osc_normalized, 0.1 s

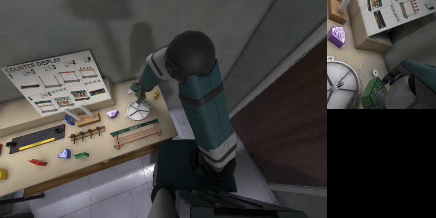R 463 344 133, 15 -14 -98, 57 82 -3, 33, tips 16 13 124, 15 78 125, 6 45 63. Base. Head 2 62. Camera 4 176 804, 47 2 -88, 4 -100 0

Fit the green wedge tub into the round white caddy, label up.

[-0.020, 0.096, -0.112, 0.019, 0.027, -0.001, 0.63, 0.000, 0.000, 0.000, 0.000, 0.000, 0.000, 0.000, 0.000, 0.000, 0.000, 0.000, 0.000, 0.000, 0.000]
